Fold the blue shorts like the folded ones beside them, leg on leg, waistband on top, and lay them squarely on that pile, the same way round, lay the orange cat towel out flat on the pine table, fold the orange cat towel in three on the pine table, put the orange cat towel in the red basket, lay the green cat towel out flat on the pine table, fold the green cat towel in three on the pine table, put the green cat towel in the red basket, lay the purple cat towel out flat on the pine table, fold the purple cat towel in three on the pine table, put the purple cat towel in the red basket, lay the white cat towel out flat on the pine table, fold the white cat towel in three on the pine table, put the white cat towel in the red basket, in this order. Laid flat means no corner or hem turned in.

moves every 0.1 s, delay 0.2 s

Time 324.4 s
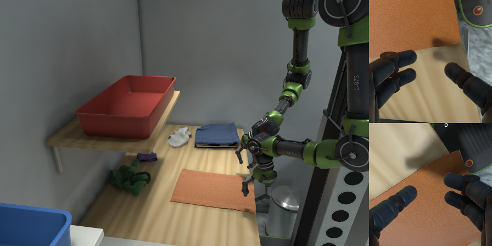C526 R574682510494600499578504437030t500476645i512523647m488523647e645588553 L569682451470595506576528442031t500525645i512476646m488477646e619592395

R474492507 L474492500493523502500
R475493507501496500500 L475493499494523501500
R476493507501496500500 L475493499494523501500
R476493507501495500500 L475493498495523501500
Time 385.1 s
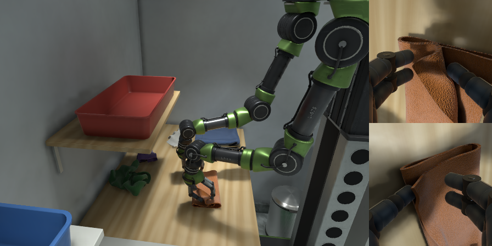C526 R515695512548588494586452481032t500475646i512524647m488524647e586614522 L524695462548588494413548507037t500527646i512474646m488474646e587618425

R485498503502500519500 L480501502502500519500
R485499503503500519500 L477501502503500519500
R485500503503501518500 L475501503503500517500
R486501503502500516500 L474501503503500516500
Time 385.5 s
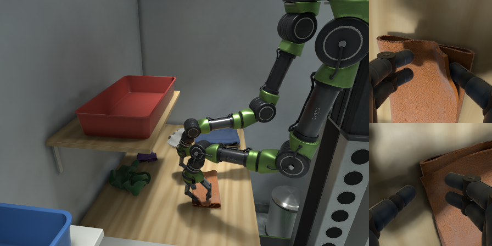C526 R510695513530595495593469480032t500475646i512524647m488524647e593616523 L518695462530595496405530508037t500527646i512474646m488474646e591619423

R486500502502500514500 L473500504502500515500
R487499502502500513500 L474500504502500513500
R488498502502500511500 L476498504501500511500
R490497502501500509500 L479497503501500509500
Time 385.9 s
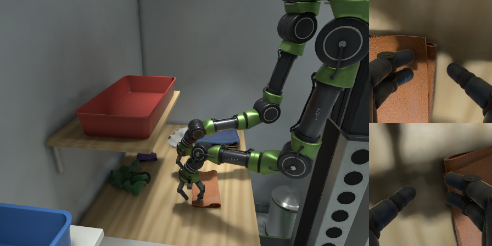C526 R505695514512599498597487480032t500475646i512524647m488524647e598618523 L508696463512599498401512508037t500527646i512474646m488474646e593619422

R492497501501500507500 L483497502501500507500
R495497500501500505500 L488497501501500506500
R497498500
R499499500500500502500
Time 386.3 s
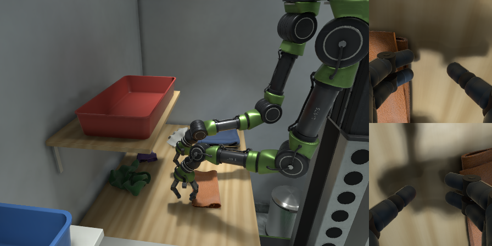C526 R501695515502600499598498479032t500475646i512524647m488524647e600618524 L501695464502600500400502508037t500527646i512474646m488474646e591619423

L500499500
hold
R501499500
hold
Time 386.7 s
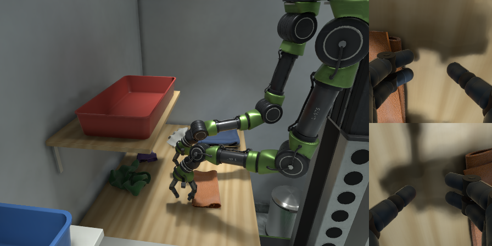C526 R500694515500600499598500479032t500475646i512524647m488524647e601618524 L499695465500600500400500508037t500527646i512474646m488474646e591619423

R501497500 L501497500
R501491500e499491500 L501491500e499491500
R501481500e499482500 L501482500e499482500
R501472500e499475500 L501473500e499475500
R501468500e500473500 L501468500e500473500
R501468500e500473500 L501468500e500473500
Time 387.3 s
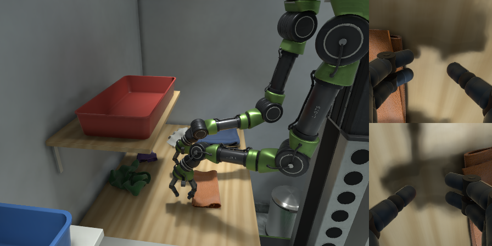C526 R500692515500600499598500479032t500475646i512524647m488524647e601616524 L499692465500600500400500508037t500527646i512474646m488474646e591616423

R501471499e499473500 L501471499e499473500
R501478499e497473500 L501478499e498473501
Re497480500 Le498481501
hold
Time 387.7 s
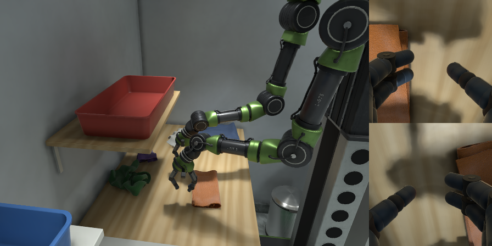C526 R500680515500600499598500479032t500475646i512524647m488524647e601604524 L499681465500600500400500508037t500527646i512474646m488474646e591605423

hold
hold
hold
hold
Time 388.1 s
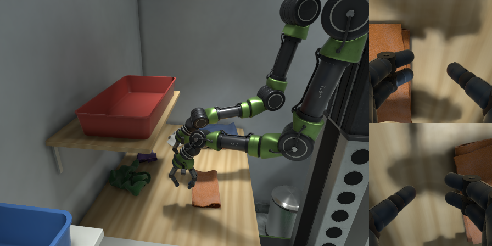C526 R500678515500600499598500479032t500475646i512524647m488524647e601602524 L499679464500600500400500508037t500527646i512474646m488474646e591602423

B499500500
R501499500 L501499500 B490500500
B475500500
B463500500
B460500499
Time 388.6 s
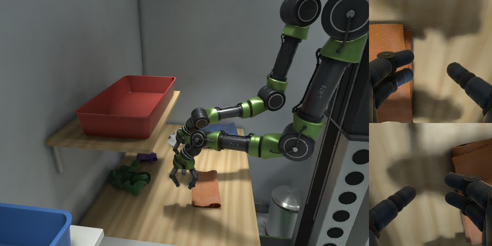C526 R502679515500600499598499479032t500475646i512524647m488524647e602602523 L501680464500600500400500508037t500527646i512474646m488474646e592602423

B467500499
B482500500
R493503501
hold
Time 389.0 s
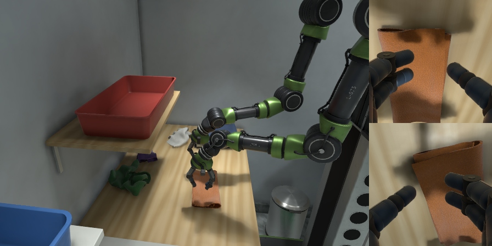C526 R520677512499600500598501479032t500475646i512524647m488524647e618602521 L520678462499600500400499509037t500527646i512474646m488474646e608603420

hold
hold
hold
L508495499
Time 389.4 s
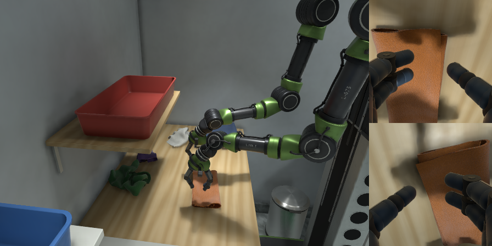C526 R516679513501600499598499479032t500475646i512524647m488524647e618602521 L515680462500600500400500508037t500527646i512474646m488474646e608602421

hold
hold
hold
hold
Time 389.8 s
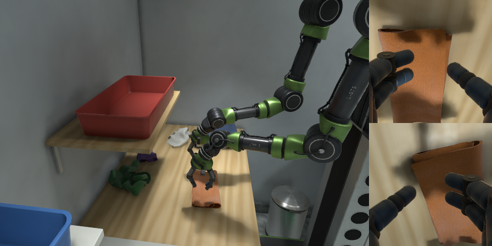C526 R519678513500600499598500479032t500475646i512524647m488524647e619602521 L518678462499600500400499509037t500527646i512474646m488474646e609603420

hold
hold
R507499498t500494500i500506500m500507500 L507499500t500507500i500493500m500493500
R511501496500500501500t500486500i500514500m500514500 L511502501500500501500t500512500i500488500m500488500
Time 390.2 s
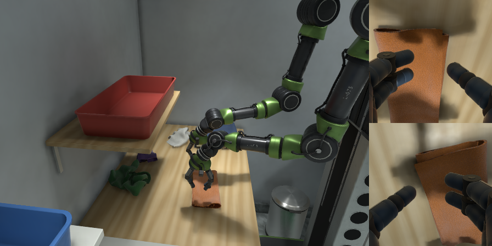C526 R517678513500600499598500479032t500475646i512524647m488524647e618602521 L517679462500600500400500508037t500527646i512474646m488474646e608602421

R517504494500500502500 L517505502500501502500
R522507493501500502500m500509500 L521507503
R525509492501501503500 L524508503501502503500
R526511491501501503500 L525510503501502503500i500499500m500499500
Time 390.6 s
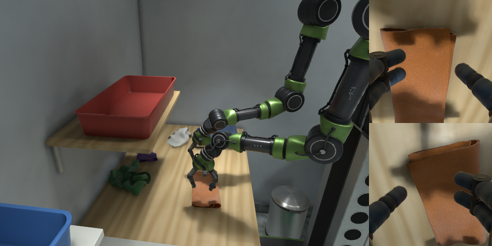C526 R521679511499600499598501479055t500463646i512535647m488535647e621602521 L521680463499600500400499509057t500538646i512464646m488464647e611603420

R525513491501501503500 L524513503501502503500
R524515492500500503500 L523515503501502503500
R521518493500500503500 L520518502500502503500
R519521495500501504500 L518520501500502503500
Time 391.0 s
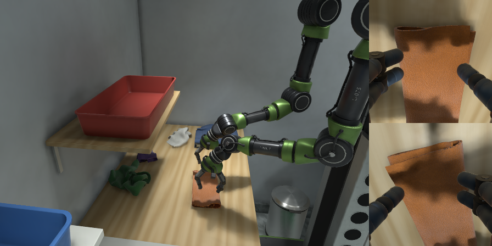C526 R530683509495600501597505478059t500461646i512537647m488538647e630603522 L529684464495600501401495511060t500539646i512462646m488462646e617603416

R515524496501501503500 L514523500500501503500
R512525497 L512524499501501502500
R509524498 L508524499
R506522499500500501500 L505521499
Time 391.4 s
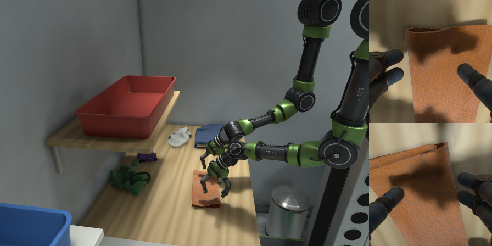C526 R536692507492600501597509478059t500461646i512538647m488538647e634603523 L535692465492600501401492513060t500539646i512462646m488462646e620603414

R503518499 L503517500
R502513500 L502512500
R501507500 L501507500
hold
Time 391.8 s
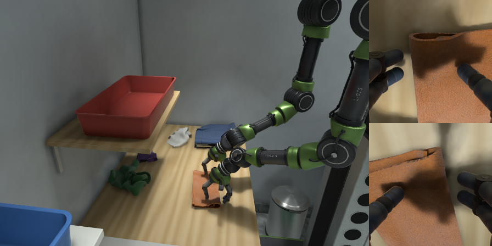C526 R537698507491600501597509477059t500461646i512538647m488538647e633603523 L536698464491600502401491513060t500539646i512462646m488462646e619603415

hold
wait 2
R501501500 L501501500
R501503500 L501502500
R501503500 L501502500
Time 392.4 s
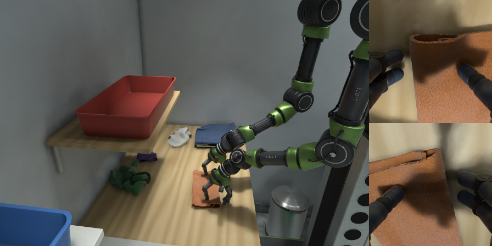C526 R537699507491600501597509478059t500461646i512538647m488538647e632603523 L536699464491600502401491513060t500539646i512462646m488462646e618603416

R501502500 L501502500
R503502499 L503502499
R507502499 L506501499
R512502498 L510501498
